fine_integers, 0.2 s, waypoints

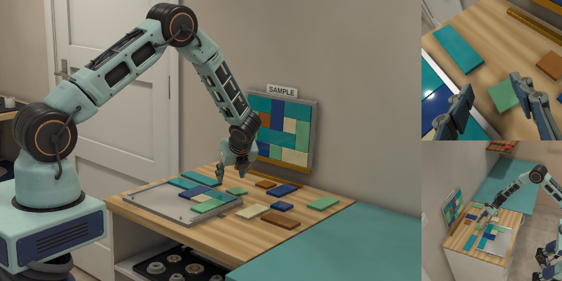R 674 32 70, 46 53 -71, 82 -55 13, 58. Base. Camera -573 -982 640, 72 63 -28, 66 -75 2
67389,3150,6995,-23458,-13274,-10443,5767,0,0,0

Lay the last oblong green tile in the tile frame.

69367,-836,7060,-24843,-11300,-10788,5767,0,3,0
